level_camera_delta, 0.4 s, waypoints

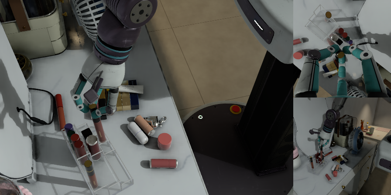R -109 542 380, -36 91 -23, -72 -11 68, 11, tips 0 -14 122, 7 4 120, -12 7 123. Camera 723, 0 80 60, 100 1 0

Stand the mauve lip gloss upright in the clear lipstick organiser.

R525502411508445520489t500507497i497498498m508491495
